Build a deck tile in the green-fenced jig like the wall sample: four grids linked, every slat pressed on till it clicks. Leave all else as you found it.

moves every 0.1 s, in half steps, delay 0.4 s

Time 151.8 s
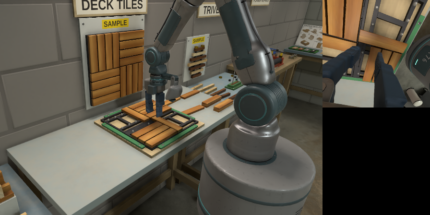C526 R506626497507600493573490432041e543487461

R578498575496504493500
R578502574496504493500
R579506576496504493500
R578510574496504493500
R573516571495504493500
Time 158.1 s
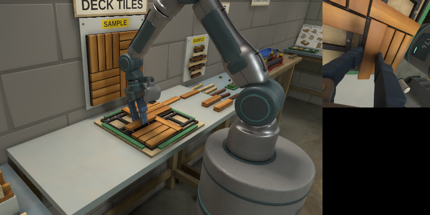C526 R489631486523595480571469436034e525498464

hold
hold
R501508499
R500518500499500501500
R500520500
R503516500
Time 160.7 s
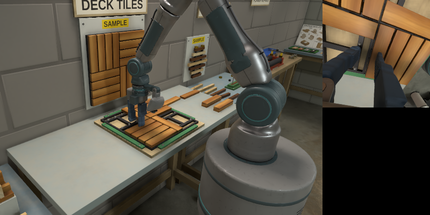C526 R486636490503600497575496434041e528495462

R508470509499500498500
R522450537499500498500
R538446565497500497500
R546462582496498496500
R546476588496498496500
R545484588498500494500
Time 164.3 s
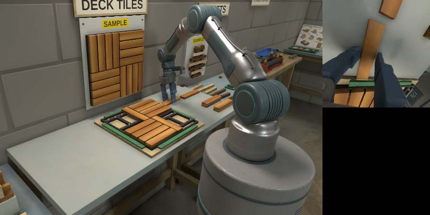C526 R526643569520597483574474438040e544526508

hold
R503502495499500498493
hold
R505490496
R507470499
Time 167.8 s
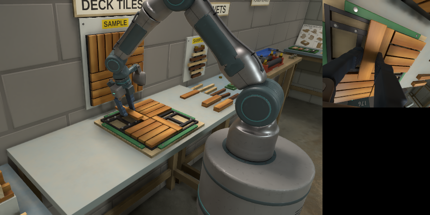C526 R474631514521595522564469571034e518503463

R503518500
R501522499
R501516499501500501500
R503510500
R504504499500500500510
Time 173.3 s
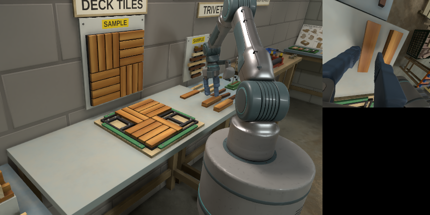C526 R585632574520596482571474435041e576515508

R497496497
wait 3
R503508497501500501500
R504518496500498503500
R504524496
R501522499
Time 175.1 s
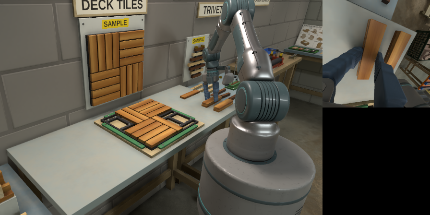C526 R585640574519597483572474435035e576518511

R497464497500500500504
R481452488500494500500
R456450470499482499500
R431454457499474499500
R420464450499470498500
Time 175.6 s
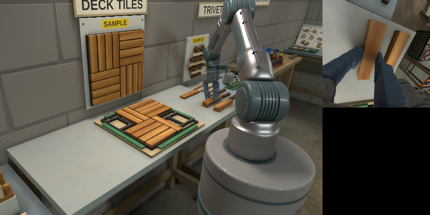C526 R585638574519597483572475435034e576517510

R414474447499466498500
R413480447498466501500
R413482446498466501500
R412484444500466500500
R411488445500466500500
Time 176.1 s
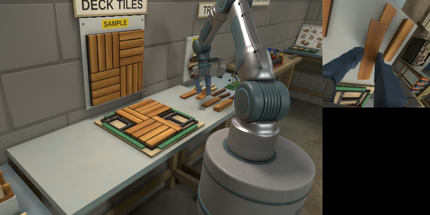C526 R569627565523596487584474452034e568507501

R411490444498466501500
R412492446498466500500
R411492445500466500500
R411494444500466500500
R409494444500466500500
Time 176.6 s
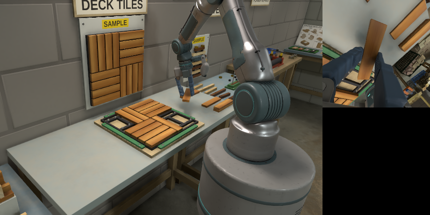C526 R544624551527596495594473482034e555499489

R411496446500466500500
R410498444500466500500
R411500444498466500500
R412500446498466500500
R412502445500466500500
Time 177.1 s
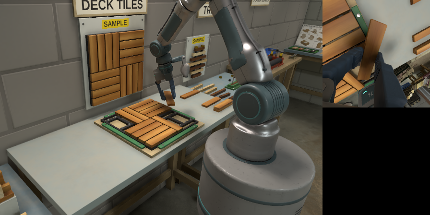C526 R520623536528596505595472513034e543496479

R411504447500464500500
R410506446500464500500
R411508446500466500500
R415512448501468503500
R421516452500468503500
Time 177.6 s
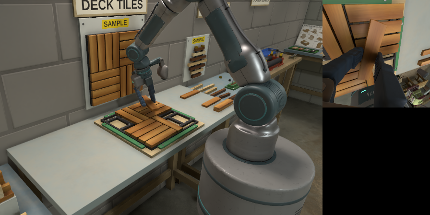C526 R495623522527595514585470543034e531497469

R437522460500474500500
R459526474500484500500
R479522487499492501500
R496508496
hold
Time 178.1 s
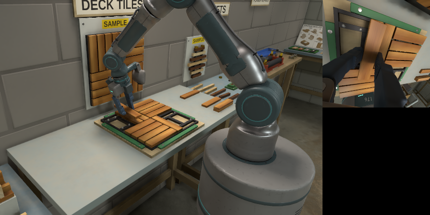C526 R471627508522595522567469567034e520501461

R504496502501500501500
R503498500
hold
R503504500
R503514500
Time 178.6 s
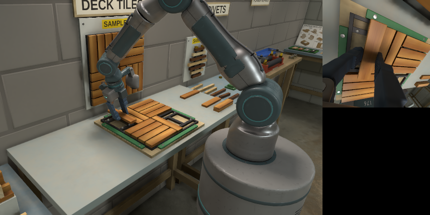C526 R467631505520595523563469571034e515504459

R501518501
R501516501
R503512500
R504508499
R503504500500500500510
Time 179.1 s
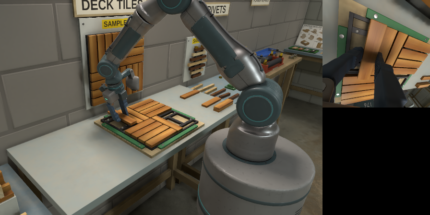C526 R467634506520595523563469571034e514505459

R501500499500500500506
R501500499
hold
R501494499496500504500
R503482500488500511500
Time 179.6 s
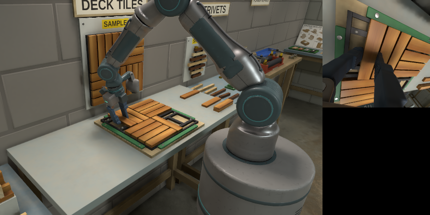C526 R467636506520595523563469571039e513507460

R496480493483498516500
R480486475477500522500
R477498472476500519500
R488504487485500513500
R499514496493500507500
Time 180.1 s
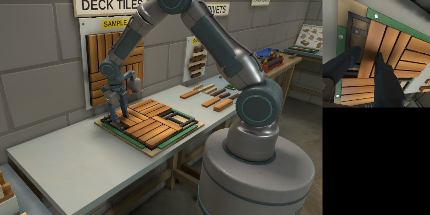C526 R467634506515597518565476572040e515505461

R503524497
R501530499
R503542497
R503548497
hold
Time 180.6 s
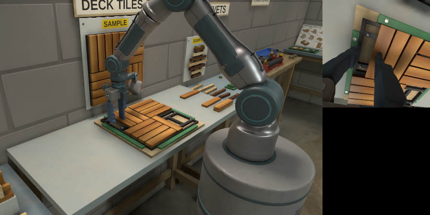C526 R463636502503600504566495575040e518504464

hold
R497502503500500500500
hold
hold
hold
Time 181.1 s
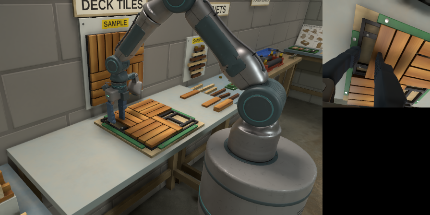C526 R463636502503600505566494575040e517505464

hold
R504500496
R504498496
hold
R506494500
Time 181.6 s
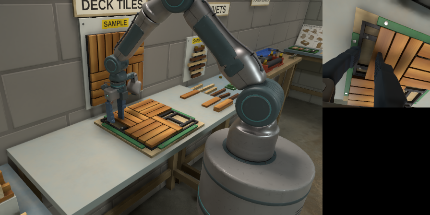C526 R462636503503600505566494575040e518504464

R511476506500504500500
R522458518501510499500
R545458543501520499500
R565468565503530497500
R574476576501534496500
R576480577504536495500
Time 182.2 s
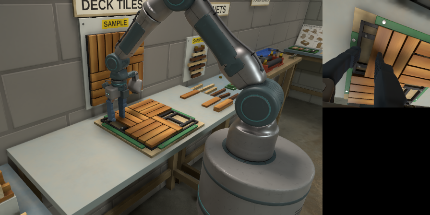C526 R464633503503600505568494573040e519503464

R578486580504538495500
R579488578503536495500
R576490579503536495500
R577492578502536495500
R578494577502536494500
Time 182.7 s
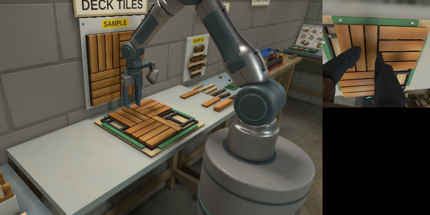C526 R481626522508600505586491550040e529499470

R578496576502538494500
R576496577501538494500
R577498577501536494500
R576500577500536494500
R575500575502536494500
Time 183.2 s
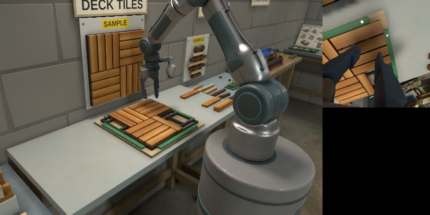C526 R503624543513599502598487517040e538500481

R574500576502536494500
R576502575501536494500
R577504575501536494500
R575506573498534494500
R574508575499534496500
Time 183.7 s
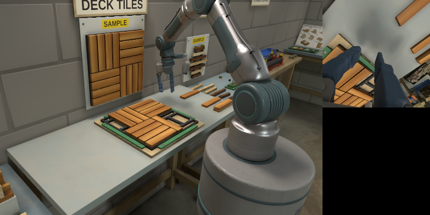C526 R523624565518598496597482483040e546508494

R574510574500536496500
R570514569500534496500
R562518560500530496500
R546522543499522496500
R529522525500514497500
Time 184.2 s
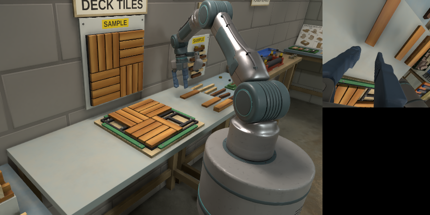C526 R544626586519597488585477452040e554522509

R512512511
hold
hold
hold
hold
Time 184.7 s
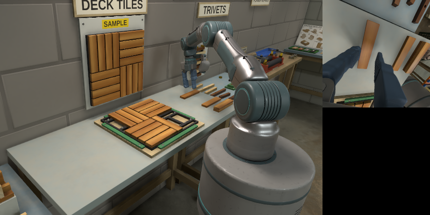C526 R557632599519597482572474435040e561542521

hold
R502498496
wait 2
R502500496
R503514497
R503530497
R503538497
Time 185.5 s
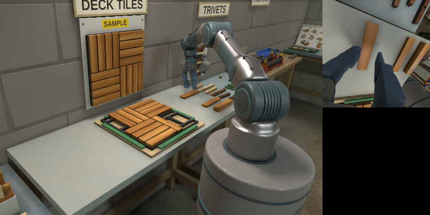C526 R557632599519597483572474435040e562542521

R502536496
R500528494
R500516497501500501496
R500506497
hold
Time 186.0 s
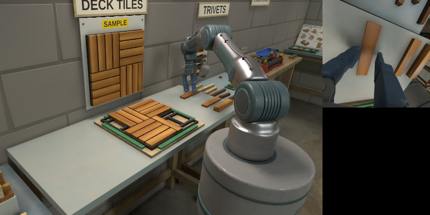C526 R558640600519597483572474435040e562546522

R502502496
hold
R502502496499500499493
hold
hold
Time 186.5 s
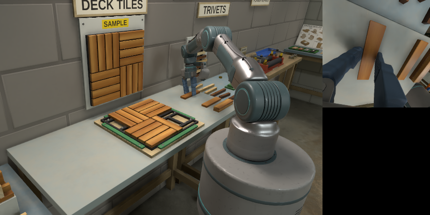C526 R557643600518597484572476435036e562547523

hold
R503490494499500499493
R503468494499500499504
R491444484500496500500
R473430465500488500500
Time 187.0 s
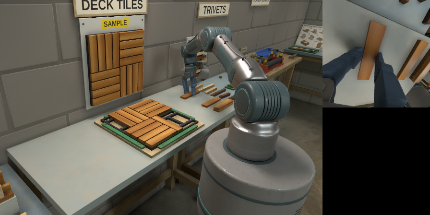C526 R557643600518597483572475435034e562548523

R454436444500478500500
R440452428499470498500
R433468418499466498500
R431476417499466498500
R432480417499466498500
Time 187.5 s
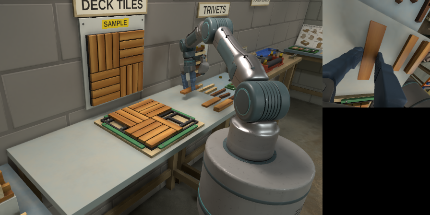C526 R554632595520597484576475440034e560538519

R431482416497466499500
R430484417498466501500
R429486417498466501500
R427490416500464500500
R426492417500464500500
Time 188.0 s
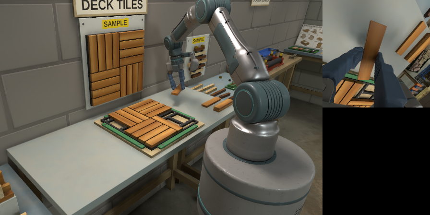C526 R535625573526596491590473467034e550517504

R427492419500466498500
R427494418498466498500
R426496418498466500500
R425496419500464500500
R426498419500464500500
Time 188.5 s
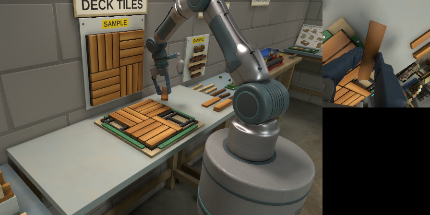C526 R515623551528596500596472499034e540505489

R424500421500466500500
R424500423498466499500
R423502422498466499500
R424506422500464500500
R424510424500464500500
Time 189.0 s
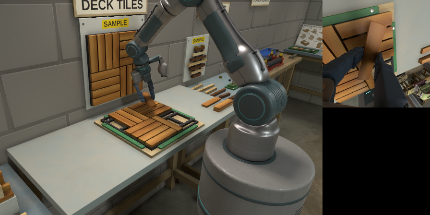C526 R494623530528596510590470531034e531501475

R425512427499466502500
R429516431499468502500
R442522444500474500500
R463526464500484500500
R481522482499492501500
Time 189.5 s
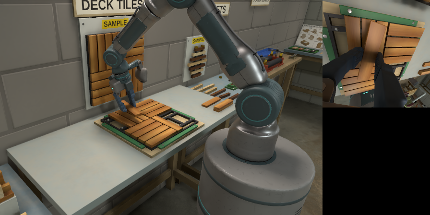C526 R473625509524595519575469559034e520501462

R496510493500496503500
hold
hold
hold
hold
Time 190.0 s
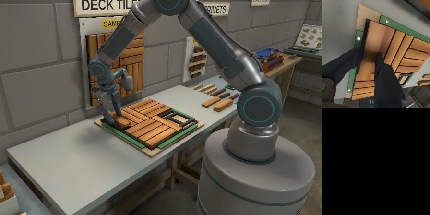C526 R461631498521595523563469571034e512506455

hold
R506496503
R507496504
hold
R501498501
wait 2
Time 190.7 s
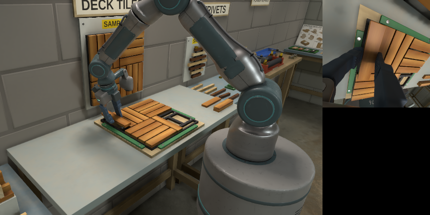C526 R461631498520595523563469571034e512505455

R500506500
R497516500499502499500
R497520500
R500518500500500500500
R503510500
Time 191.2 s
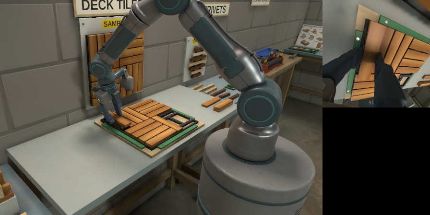C526 R461631499520595523563469571034e512505456

R503506500501500501510
R503504500500500500507
hold
hold
R503502500
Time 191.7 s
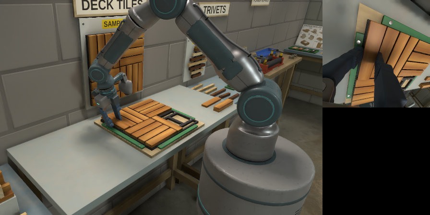C526 R460636499521595523564469571034e510509457

R504492502494500506500
R504484502485500514500
R495482489480500519500
R483490470475500520500
R481500474481500518500
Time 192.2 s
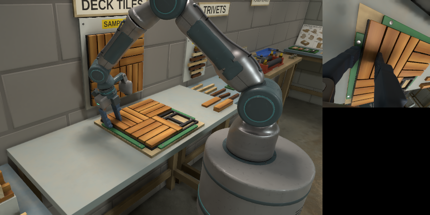C526 R460636499521595523564469571041e509509457

R492506488487500512500
R500518497
R504528499
R504532499
R503544500
